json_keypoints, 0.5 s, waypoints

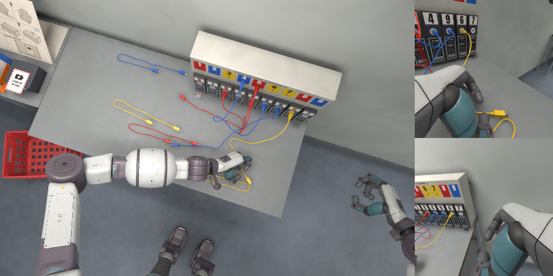R 650 -402 263, -8 59 -80, 100 5 -7, 13, tips 24 35 133, 26 82 135, 9 54 92. L 562 -51 28, -17 -57 -80, -96 29 -1, 13, tips 24 -35 133, 26 -82 135, 8 -54 93. Base. Camera 463 57 1286, 14 7 -99, 43 -90 -1
{"right": {"points": [660.1, -472.5, 359.9, 634.2, -402.7, 264.3, 666.7, -401.2, 262.2], "thumb": [24.1, 35.0, 133.5], "index": [25.8, 81.7, 135.0], "middle": [8.5, 54.2, 92.4]}, "left": {"points": [582.4, 17.8, 124.4, 546.6, -46.0, 27.9, 578.2, -55.5, 28.1], "thumb": [24.4, -34.6, 133.3], "index": [25.7, -81.8, 135.2], "middle": [8.1, -54.2, 93.3]}, "base": [0.0, 0.0, 0.000]}

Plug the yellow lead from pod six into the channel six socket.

{"right": {"points": [660.2, -472.6, 359.9, 634.0, -402.8, 264.4, 667.0, -401.3, 262.2], "thumb": [24.0, 34.3, 133.3], "index": [25.6, 82.2, 135.1], "middle": [8.5, 54.3, 92.6]}, "left": {"points": [574.3, -15.5, 106.0, 535.5, -77.7, 9.6, 566.6, -88.6, 9.7], "thumb": [24.5, -34.8, 133.3], "index": [25.4, -82.2, 135.2], "middle": [8.0, -54.2, 93.4]}, "base": [-0.1, -0.2, 0.000]}
